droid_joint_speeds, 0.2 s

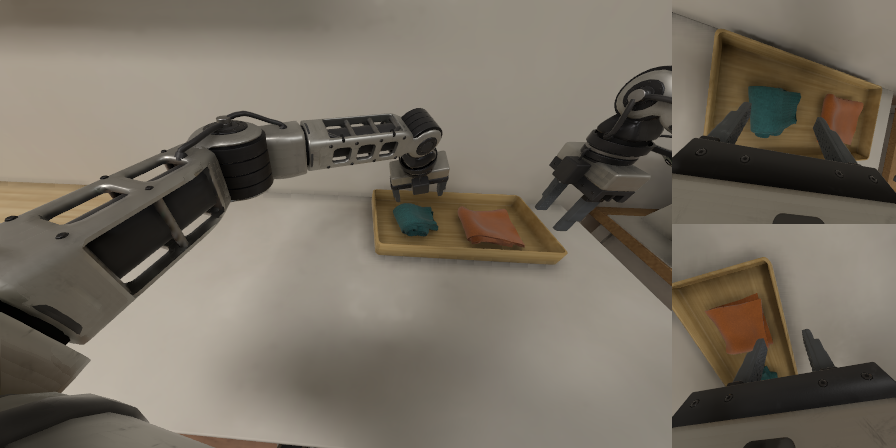R joints 95 46 -90 72 -87 94 106, 538 -316 162, 0 0 -100, -99 -16 0, 50. L joints 87 1 -90 58 71 -63 -108, 611 -74 119, 44 -23 -87, 10 -95 30, 88. Torso joints 372. Base. Camera 120 19 450, 70 17 -69, 23 -97 0

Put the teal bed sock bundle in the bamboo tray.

[0.00, -0.01, 0.00, -0.01, 0.00, 0.00, 0.00, 0.54, 0.29, -0.05, 0.06, -0.02, 0.14, -0.53, -0.08, 0.20, 0.000, 0.000, 0.000, 0.00]
